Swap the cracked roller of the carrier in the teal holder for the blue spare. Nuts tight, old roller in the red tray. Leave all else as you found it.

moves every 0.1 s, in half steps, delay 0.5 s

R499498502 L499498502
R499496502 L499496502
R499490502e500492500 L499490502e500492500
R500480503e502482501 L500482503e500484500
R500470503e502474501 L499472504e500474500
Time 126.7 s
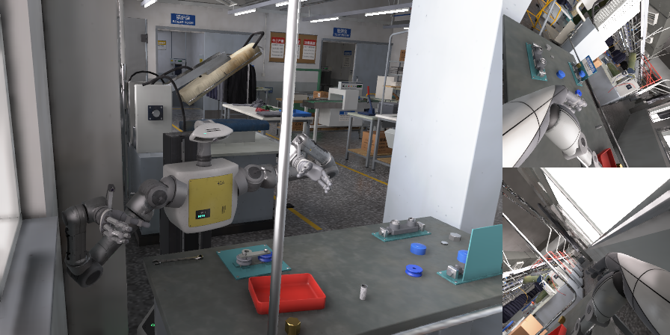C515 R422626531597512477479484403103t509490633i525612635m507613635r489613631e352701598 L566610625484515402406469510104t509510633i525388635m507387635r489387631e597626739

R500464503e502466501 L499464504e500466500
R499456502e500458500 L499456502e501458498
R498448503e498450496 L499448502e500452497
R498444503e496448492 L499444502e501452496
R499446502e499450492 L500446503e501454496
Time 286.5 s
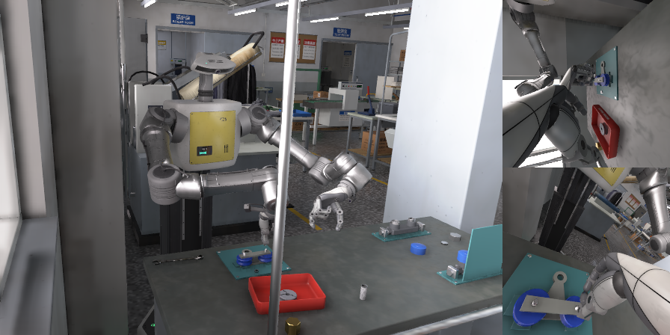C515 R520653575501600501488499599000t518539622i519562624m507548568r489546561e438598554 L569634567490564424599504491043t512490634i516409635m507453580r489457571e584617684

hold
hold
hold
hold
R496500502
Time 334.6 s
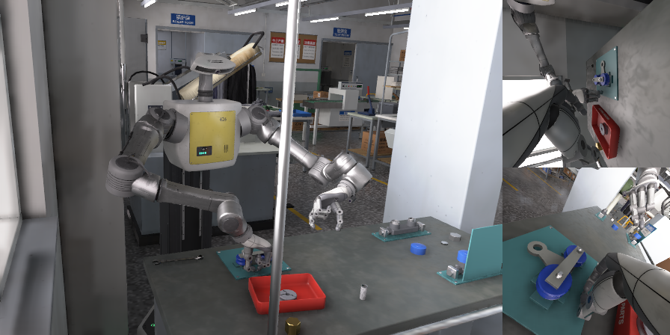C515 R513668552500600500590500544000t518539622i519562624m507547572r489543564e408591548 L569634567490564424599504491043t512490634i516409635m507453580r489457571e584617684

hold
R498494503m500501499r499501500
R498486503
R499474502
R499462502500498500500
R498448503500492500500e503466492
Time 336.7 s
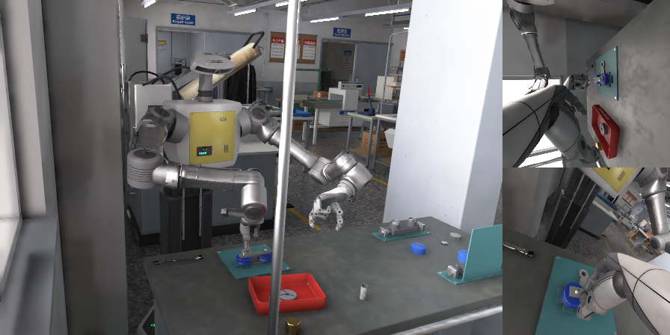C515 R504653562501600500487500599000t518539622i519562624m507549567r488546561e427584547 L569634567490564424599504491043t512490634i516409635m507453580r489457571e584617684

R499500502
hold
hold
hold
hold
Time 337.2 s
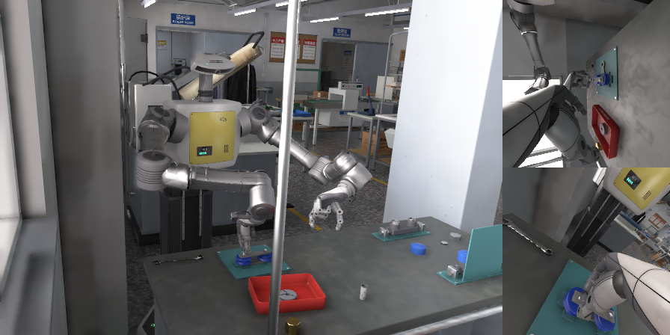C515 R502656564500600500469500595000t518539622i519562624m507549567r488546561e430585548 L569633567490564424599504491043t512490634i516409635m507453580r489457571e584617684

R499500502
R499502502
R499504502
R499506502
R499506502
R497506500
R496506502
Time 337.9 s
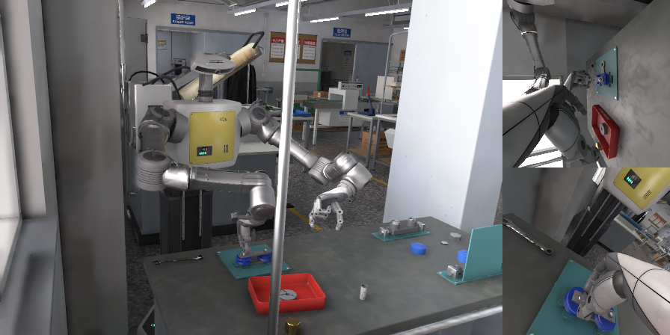C515 R502656564500600500469500595000t518539622i519562624m507549567r488546561e430586548 L569634567490564424599504491043t512490634i516409635m507453580r489457571e584617684

R498504503
hold
hold
R499500502500512500500t501510496i501492496
R498500503500528500500t501511496i502491496
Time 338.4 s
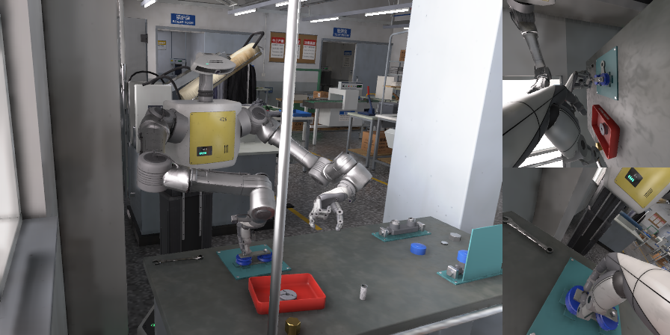C515 R502658564500600500469500595000t518539622i519562624m507549567r488546561e430587548 L569634567490564424599504491043t512490634i516409635m507453580r489457571e584617684

R498500503500552500500t501511496e462502494
R498500503501572498500t501511496
R498500503500590497500t501511496
R496500505498602499500t501511496e409496494
R498500506500608500500
R499500504501608498500
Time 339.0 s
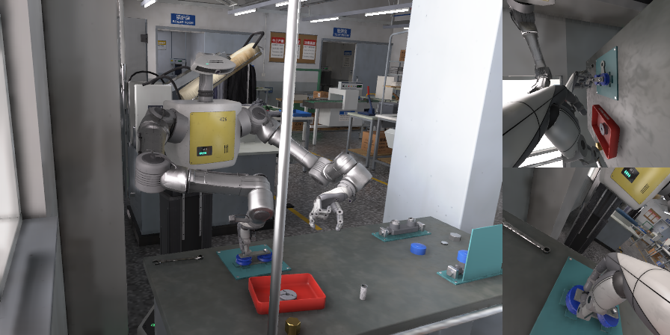C515 R502658564499600500482500598000t518539623i519562623m507549567r488546561e426587548 L569634567490564424599505491043t512490634i516409635m507453580r489457571e584617684

R499500504500606497500
R499500504500604497500e426550521
R499500504500604497500
R500502503500606497500e459612544
R500502503500608497500
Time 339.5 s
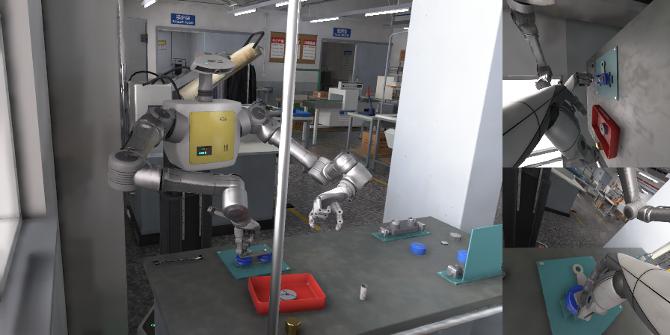C515 R502658564499600499562501578000t518539623i520562624m507549567r488546561e403585547 L569634567490564424599504491043t512490634i516409635m507453580r489457571e584617684

R500502503500610497500
R500502503497610498500
R502502504497608500500
R502502504497598500500e577566534
R500502503497586500500
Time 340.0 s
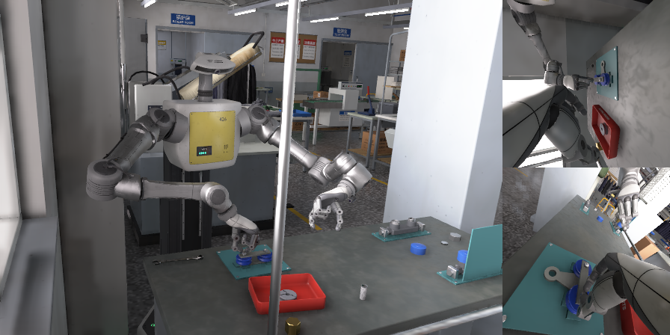C515 R502658564499600500600501496000t518539623i520562624m507549567r488546561e390605555 L569633567490564424599504491043t512490634i516409635m507453580r489457571e584617684

R500502503497566500500e566536522
R500502503500544500500
R499502502500524500500
R499502502
R499502502499502502500
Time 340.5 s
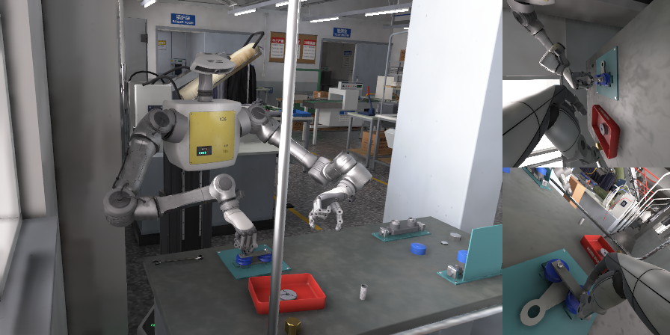C515 R503658564500600501563501422000t518539623i520562624m507549567r488546561e401624564 L569633567490564424599504491043t512490634i516409635m507453580r489457571e584616684

hold
hold
Re505526524
R500502503e510556553
Re514568571
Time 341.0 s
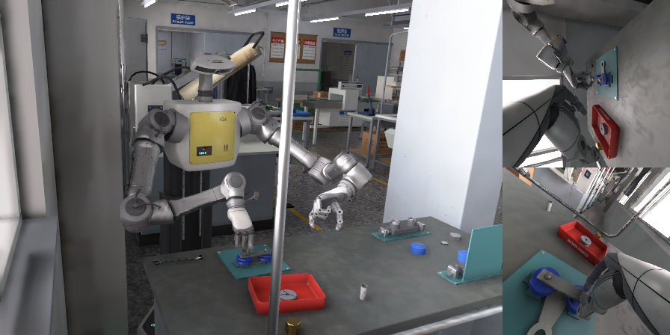C515 R503658564500600500531500405000t518539623i520562624m507549567r488546561e411630568 L569633567490564424599504491043t512490634i516409635m507453580r489457571e584617684

Re519566577
Re520558573
hold
Re507514518
hold
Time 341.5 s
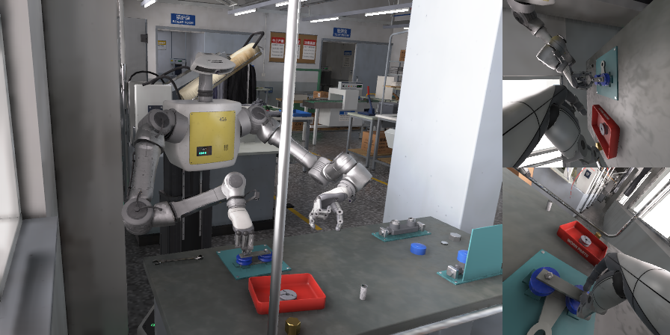C515 R503658564500600500531500405000t518539623i520562624m507549567r488546561e412635573 L569634567490564424599504491043t512490634i516409635m507453580r489457571e584617684

hold
Rt503511495i501491496
Rt501507498i500495498
R496502502500498500500t500501500i500499500
R496502502500492500500t500499500i500501500
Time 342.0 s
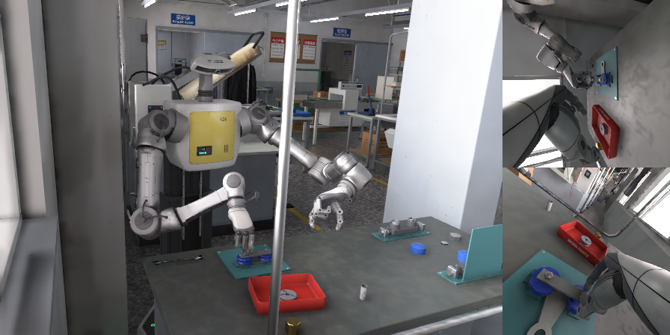C515 R503658564500600500531500405000t518539623i520562624m507549567r488546561e415646586 L569633567490564424599504491043t512490634i516409635m507453580r489457571e584617684

R495502504502480501500
R495500504502460501500t500498500i500502500
R496498502501434498500t500498500
R497496500501410498500t499497500i500503500
R496494499501392498500e411426429
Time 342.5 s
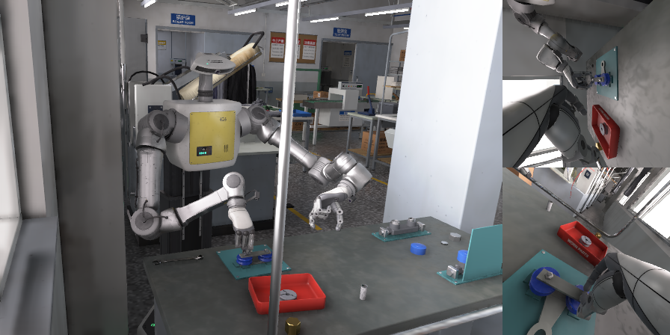C515 R503658564500600499532500405000t518540623i519562624m507549567r488546561e414646586 L569634567490564424599505491043t512490634i516409635m507453580r489457571e584617684

R496494499501380498500
R496494499504376498500i499500500m500499505r500498505
R498494499504378498500m500498508r501497507
R498494499504376498500m500498508r501498507e512392428
R498494499504376498500i500499500m499500506r500500505
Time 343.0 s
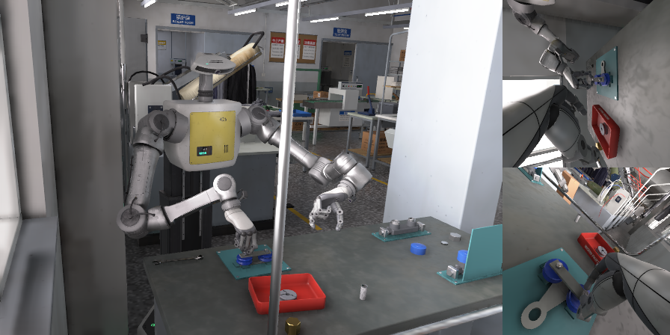C515 R503658565499600500577501436005t517536623i519566624m507549567r488546561e398636575 L569633567490564424599504491043t512490634i516409635m507453580r489457571e584617684

R500492500504378498500m499499503r500500503
R500492500504378498500m500500502r500500502e600460471
R502494501503376500500m500500502
R502496501503378500500r500500501
R502496501502392501500m500501502
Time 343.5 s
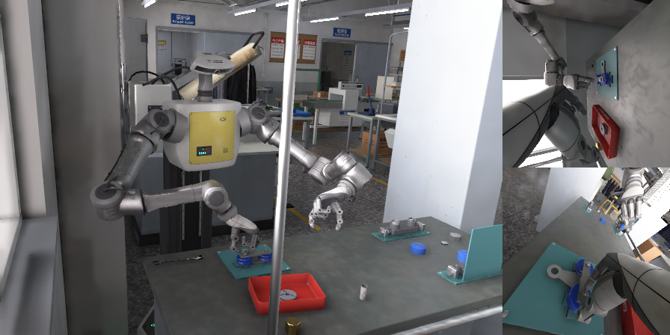C515 R502659564498600499596502529005t517535623i518567624m507547575r489543567e392614559 L569633567490564424599504491043t512490634i516409635m507453580r489457571e584617684

R500498503502410501500
R500500503500434503500m500500501
R499500502500458503500
hold
R499498502500494500500
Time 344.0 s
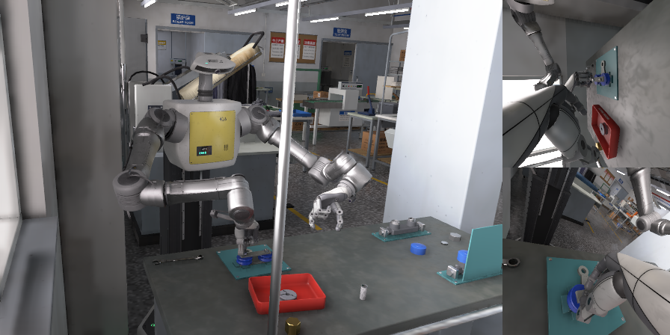C515 R502658564501600499518501598004t517535623i518566624m507547579r489544571e415603552 L569634567490564424599504491043t512490634i516409635m507453580r489457571e584616684

hold
hold
R500498503499502502500t500503500i500497500
R502498504t501506500i501495500
R500498503500502500500i501495500
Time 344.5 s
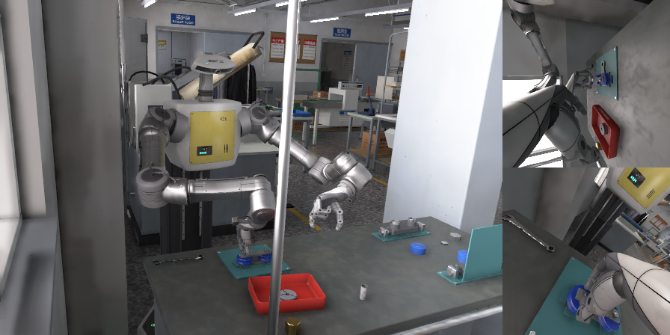C515 R502659564500600500467500594004t517535623i518566624m507547580r489543571e429600553 L569634567490564424599504491043t512490634i516409635m507453580r489457571e584616684

R499498502500506500500t501506500i501495500
R499500502500516500500t500503499i500498499
R497500500498528499500t501506497i501495497m500500498r500500499
R496500502498550499500t501506497m500500497r500500497
R496500502500572500500t501506498m500500496e438512496
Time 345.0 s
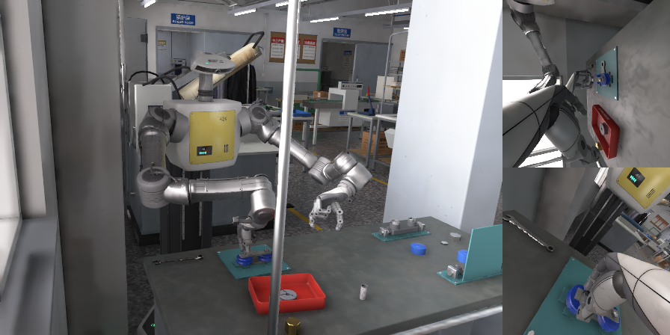C515 R503659564500600500467500594000t518539623i519563624m507547580r489543571e430600553 L569634567490564424599504491043t512490634i516409635m507453580r489457571e584616684

R496500502501590498500i500494497m500500496r500500497
R495500504500602497500t501508497m500500497r500500497
R495500504498608499500t501508497i501493496m500500497r500500497
R498500503500608500500t501509497i502492496m500500497r500500497
R498500503501608498500t501510497i502491496m500500497r500501497
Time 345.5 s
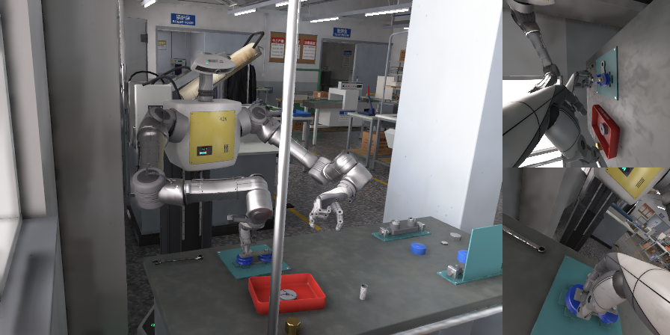C515 R503659564499600499494501600000t518539623i520562624m507547578r489544569e421602552 L569634567490564424599505491043t512490634i516409635m507453580r489457571e584616684

R498500503500608497500t501511496i501490495m500500497
R498500503500608497500e450568545
R498502503500608497500t501510496m500501498r500501498
R499502504498608499500
R501502506498608499500
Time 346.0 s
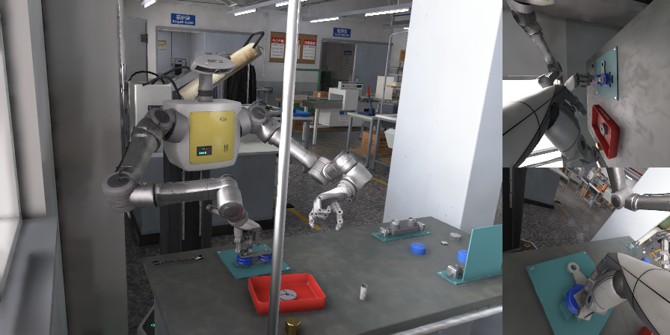C515 R503658564498600499576502565000t518540623i519562624m507547572r489544564e398608555 L569633567490564424599505491043t512490634i516409635m507453580r489457571e584616684

R501502506498608499500t501511496i502490495m500501498r500501499
R502502504497608500500
R502502504497598500500
R502502504497586500500
R500502503499562502500
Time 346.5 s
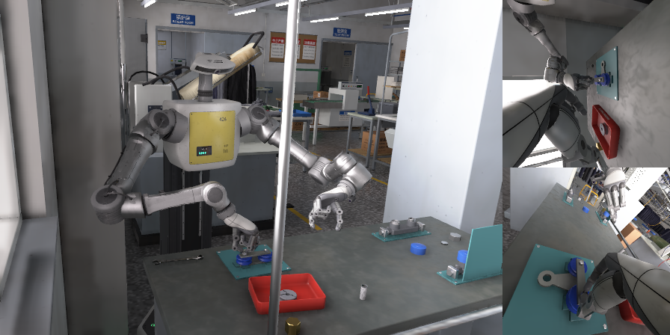C515 R502658564499600501599501484000t518540623i519562624m507548569r489545562e391623565 L569633567490564424599504491043t512490634i516409635m507453580r489457571e584617684

R500502503499542502500t501510496
R499502502499522502500t501510496
Rt501510496
Rt501510496
Rt501511496
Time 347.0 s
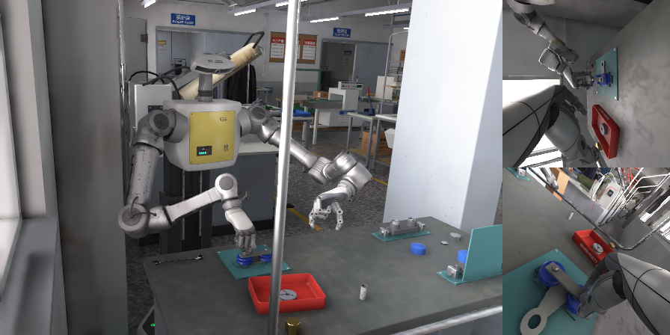C515 R503659564501600500544500410000t518540623i519562624m507549567r489546561e411644583 L569634567490564424599504491043t512490634i516409635m507453580r489457571e584617684

R499498502500500500500t501510496
Rt501510496
Rt501510496
Rt501511496
Rt501509497i502491496
R499500502t500504499i500496499
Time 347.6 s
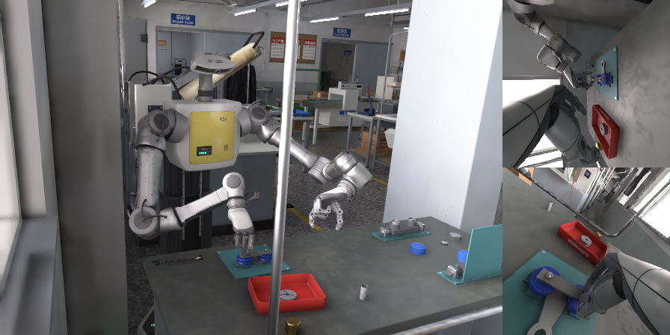C515 R503659564500600500531500405000t518540623i519562624m507549567r489546561e414645585 L569634567490564424599504491043t512490634i516409635m507453580r489457571e584617684

R499502502500496500500t500499500i499500500
R500502503500486500500i500501500
R498502503500472500500t500499500
R496498502500448500500t500498500i500502500
R494496501500424500500t500497500i500503500
R496494499500400500500t499497500i499503500e414434435
R496494499503384500500t500497500i500501500m500499505r500499504
R496494499503378500500m500498508r500498507
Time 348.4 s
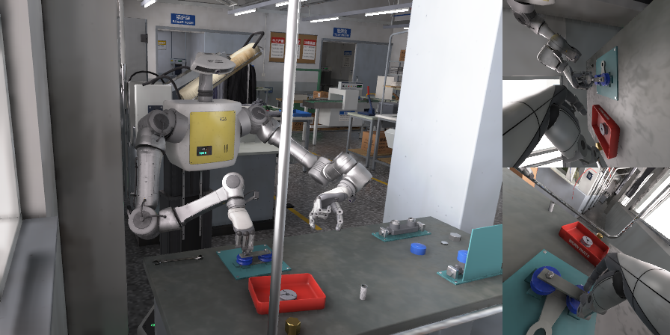C515 R503659565500600500538500407001t518539623i519563624m507549567r489546561e412644583 L569634567490564424599505491043t512490634i516409635m507453580r489457571e584617684

R497494498504378498500m500499509r500497507
R498494499504376498500t500500499m500500506r500499506
R498494499504376498500m500500504e531400436
R498494499504378498500r500500502
R500494500504378498500m500500502r500500501
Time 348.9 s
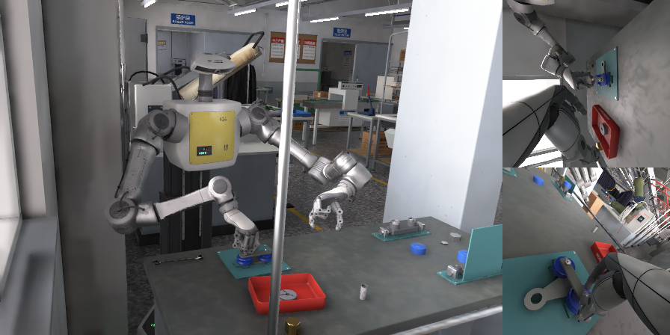C515 R503658565498600499593501464005t517535623i519566624m507548570r489545563e393626567 L569633567490564424599504491043t512490634i516409635m507453580r489457571e584617684

R502494501504376498500
R502494501504376501500r500500501
R502496501503386502500
R502498501500398503500
R499500502500422503500
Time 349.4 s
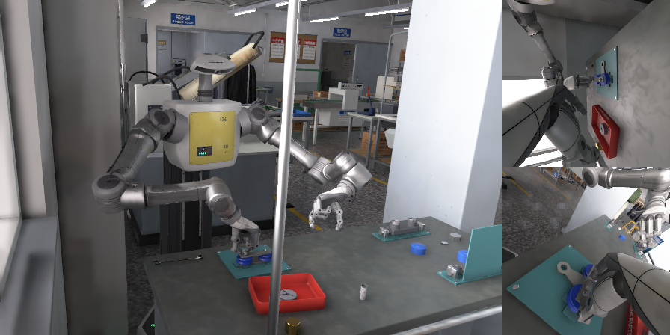C515 R502659564499600498574502567005t517535622i519566624m507547579r489544570e401604552 L569634567490564424599504491043t512490634i516409635m507453580r489457571e584617684

R499500502500446503500
R499500502499470502500
hold
hold
R498498503i500498499
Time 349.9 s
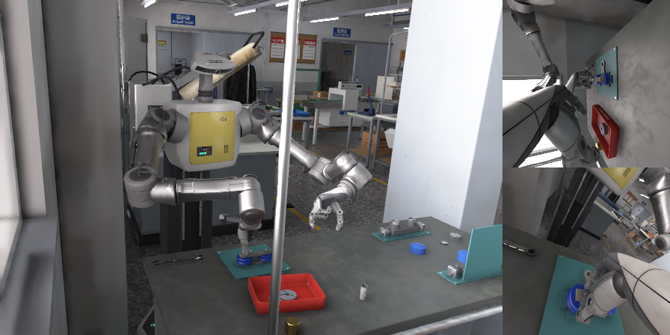C515 R503659564501600500491500600005t517535622i519566624m507547580r489544571e423600551 L569634567490564424599504491043t512490634i516409635m507453580r489457571e584617684

R499498504500502500500t500504501i500495500
Ri500495500
R499498502500506500500t501505500i501495500
R497498500500516500500t501506500i500500499
R497500500500528500500t500504498i500497498
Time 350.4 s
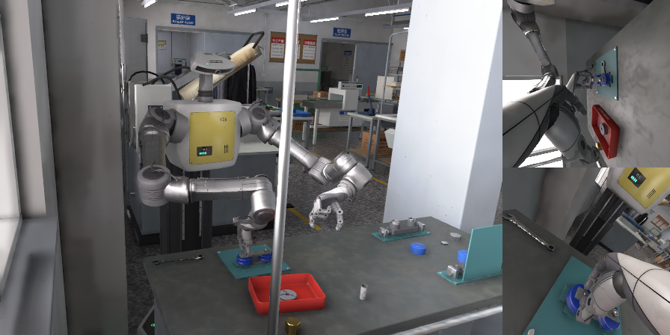C515 R503659564500600500466500594005t517535622i519566624m507547580r489544571e430599552 L569634567490564424599504491043t512490634i516409635m507453580r489457571e584617684

R496500502500550500500t501505498i501494497m500500498r500500498
R496500502500572500500t500504498m500500497r500500497
R496500502498590499500t500505498m500500496r500500497
R495500504498602499500t501506498i501493498m500500497r500500497e403514502
R495500504500608497500t501507497i501493497m500500497r500500497
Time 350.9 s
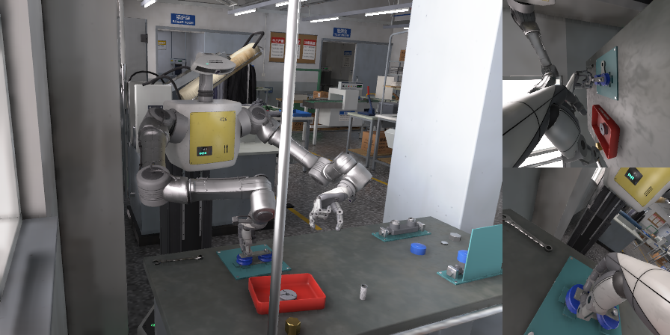C515 R503659564500600500474500597000t518540623i519563624m507547580r489544571e428599552 L569634567490564424599505491043t512490634i516409635m507453580r489457571e584617684

R495500504500608497500t501509497i501493497m500500497r500500497
R498502503501608498500t501509497i501492496m500500497r500500497
R498502503501608498500t501510496i501491495m500500497r500501497
R498502503500608497500t501511496i501490495m500500497e449570544
R498502503498608499500
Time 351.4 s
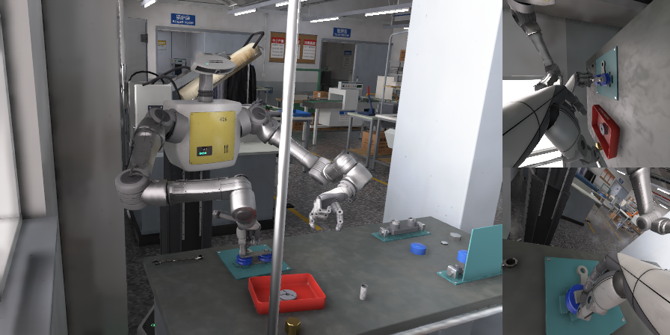C515 R503659564499600499546501589000t518539623i519561624m507547575r489544567e406603552 L569633567490564424599505491043t512490634i516409635m507453580r489457571e584616684

R499502504498608499500t501511496i502490495m500501498r500501498
R499502504497608498500e528604569
R501502506498608499500
R501502506498608499500t501511496m500501498r500501499
R501502506497598500500
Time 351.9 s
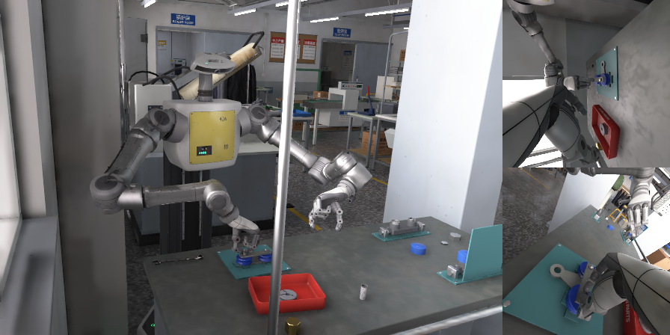C515 R503659564499600500598501522000t518539622i519562624m507547571r489544563e392611558 L569633567490564424599504491043t512490634i516409635m507453580r489457571e584617684

R501502506499586502500
R499502504499562502500
R499502504499542502500
R500502503499522502500
hold
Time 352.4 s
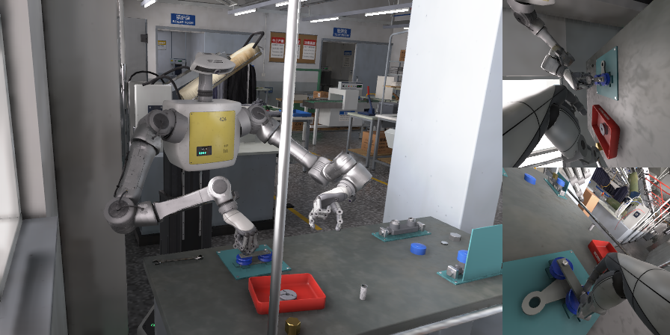C515 R503659564501600501567500426000t518539622i519562624m507549568r489546561e404639577 L569633567490564424599504491043t512490634i516409635m507453580r489457571e584617684

hold
hold
R499498502500500500500
hold
hold
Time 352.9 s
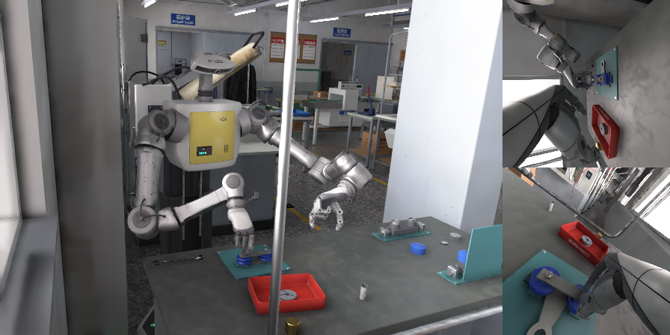C515 R503659564500600500531500405000t518539622i519562624m507549567r489546561e414644583 L569633567490564424599504491043t512490634i516409635m507453580r489457571e584617684

hold
R499498502
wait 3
R499500502t500507497i501492496
R500502503500496500500t500502499i500498499
R499502504500482500500t500499500i500501500
R498502503500466500500
R496498502500442500500t500498500i500501500
R497496500500420500500i500501500
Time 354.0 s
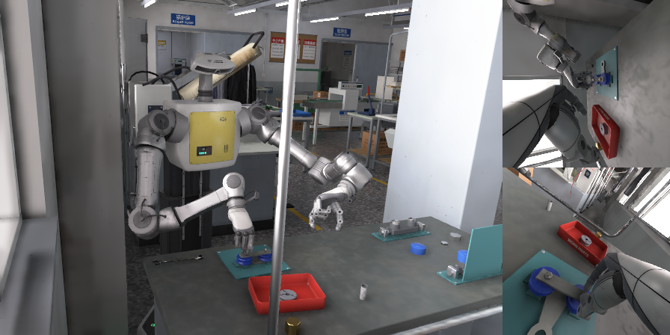C515 R503659564500600500531500405000t518539623i519562624m507549567r489546561e414644583 L569634567490564424599504491043t512490634i516409635m507453580r489457571e584617684

R496494499500398500500t500497500i500503500e414428435
R494494498503382500500i500503500
R494494498504376498500m500499504r500499503
R497494498504378498500i499500500m500499506r500499506
R498494499504378498500i500499500m500499506r500499506e506386429
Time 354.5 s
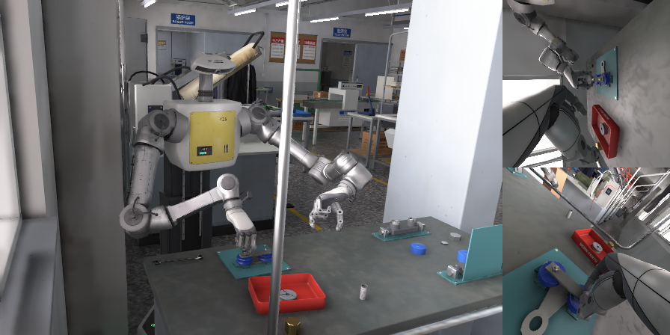C515 R503659565499600500566500425002t518538622i519564624m507549567r489546561e403639577 L569634567490564424599505491043t512490634i516409635m507453580r489457571e584617684

R500494500504378498500m499500507r500499506
R500494500504376498500m499499506r500498505
R500492500504376498500m500499504e596458470
R500492500503376500500m500500502
R502494501503378500500m500500502
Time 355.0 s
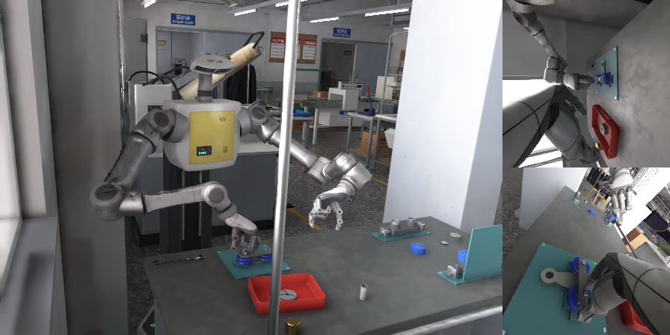C515 R502659564498600499597502523005t517536622i518566624m507548573r489545566e392612558 L569633567490564424599504491043t512490634i516409635m507453580r489457571e584616684

R502496501502388501500
R500500503500402503500
R499500502500426503500
R497500500500452503500
R497500500500476503500
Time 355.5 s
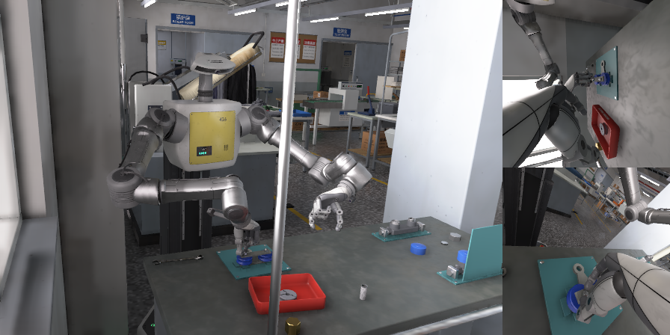C515 R503658564501600499524500597004t517536622i519566624m507547579r489543571e414600551 L569634567490564424599504491043t512490634i516409635m507453580r489457571e584617684

hold
hold
Rt500502500i500497500
R499498504498502499500t501505500i500494500
Rt501505500
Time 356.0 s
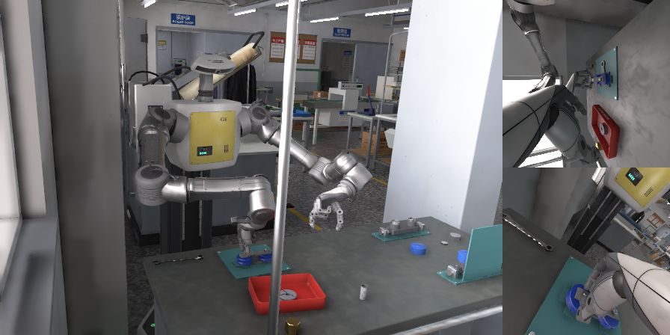C515 R503659564500600501467499594004t517536622i519566624m507547580r489543571e430598552 L569634567490564424599504491043t512490634i516409635m507453580r489457571e584617684

R498498503500506500500t501505500i501494499
R497498500500516500500t500502499i500497498
R497500500500528500500t501506498i501494497m500501499r500501499
R497500500500550500500m500500497r500501497e461504495
R496500502500572500500t500507498i501493497m500500496r500500497
R496500502500590500500t501508497i502492496r500500497
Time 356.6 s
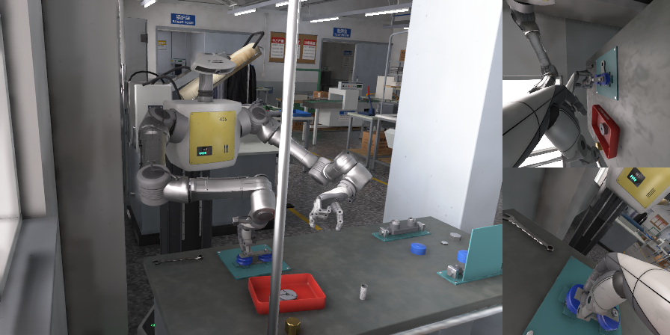C515 R503659564500600500467500595000t518539623i519562625m507546580r489543571e430598552 L569634567490564424599504491043t512490634i516409635m507453580r489457571e584617684

R496500502500600500500t501508497i502491496m500500497r500500497
R498500503498606499500t501509496m500500497r500500497
R498500503498608499500t501510496i501490495m500500497r500501497
R498500503500608497500t501511496i501489495m500500497r500501497
R496500502500608497500
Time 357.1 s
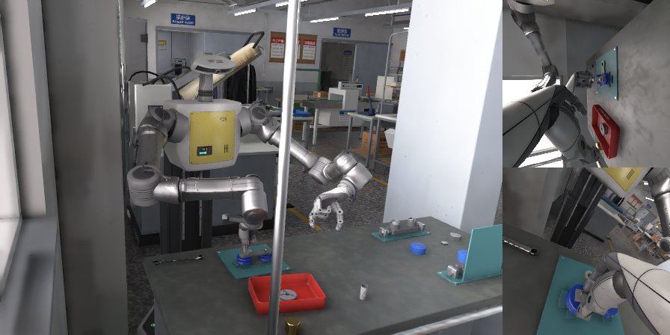C515 R503659564499600500510500599000t518539623i519562624m507547577r489544568e417600551 L569634567490564424599505491043t512490634i516409635m507453580r489457571e584617684

R498500503500608497500t501511496m500500497r500501498
R499500504500608497500e472590554
R499502504498608499500
R499502504498608499500t501511495m500501498r500501498
R501502506498610499500
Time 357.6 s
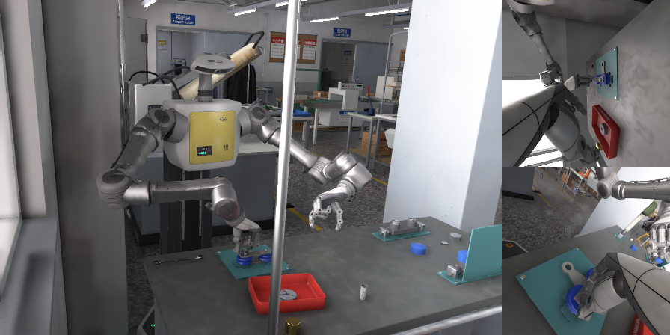C515 R503659564499600500587501549000t518539623i519562624m507547572r489545563e394606555 L569633567490564424599505491043t512490634i516409635m507453580r489457571e584617684

R501502506497608500500
R501502506497598500500
R501502506497584500500
R501502506499564502500
R499502504499542502500
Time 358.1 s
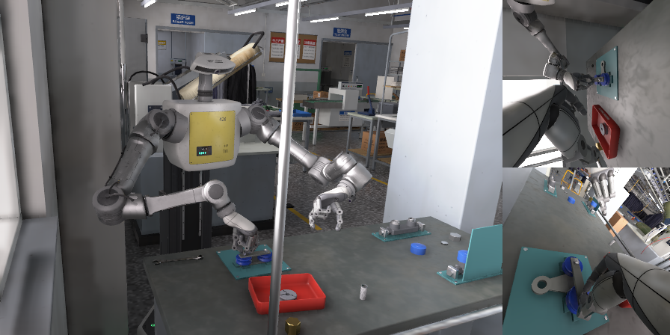C515 R502659564500600501590501456000t518539623i519561625m507548569r489546561e395629569 L569633567490564424599504491043t512490634i516409635m507453580r489457571e584617684

R499502504499522502500
hold
hold
R499498502500500500500
hold
